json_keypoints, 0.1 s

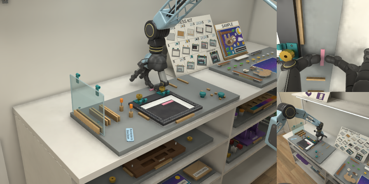R 820 234 872, 0 0 -100, 96 29 0, 11, tips 0 -18 157, 30 124 157, 0 16 160, -30 124 157. Base. Camera -283 802 1439, 83 -37 -43, -39 -92 3
{"arm": {"points": [819.9, 234.6, 992.5, 805.3, 229.9, 872.4, 834.8, 238.9, 872.5], "thumb": [0.0, -18.2, 157.5], "index": [30.3, 124.3, 157.0], "middle": [0.0, 15.9, 159.9], "ring": [-30.3, 124.2, 157.2]}, "base": [0.0, 0.0, 0.000]}

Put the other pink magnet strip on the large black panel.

{"arm": {"points": [819.5, 234.0, 992.1, 806.5, 229.8, 872.1, 832.5, 237.8, 872.1], "thumb": [0.0, -14.2, 157.5], "index": [30.3, 124.2, 157.3], "middle": [0.0, 12.3, 159.8], "ring": [-30.3, 124.3, 157.1]}, "base": [0.1, 0.0, 0.000]}
